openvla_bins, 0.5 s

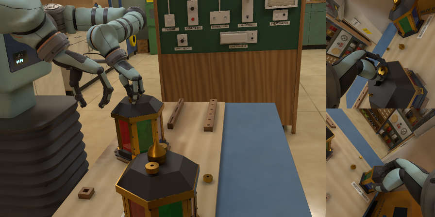R -146 -14 647, 8 93 36, 100 -5 -8, 28, tips 13 19 104, 18 59 105, 3 59 105. L -90 -27 918, 8 93 35, -84 -13 52, 6, tips -3 -27 104, 27 -52 106, 6 -38 62. Base. Camera 491, -8 -93 -35

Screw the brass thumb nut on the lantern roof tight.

128 128 128 128 128 128 87 128 128 128 128 128 128 128 128 128 128 128 128 128 128 128 52 141 132 128 116 125 128 128 128 128 128 128 128
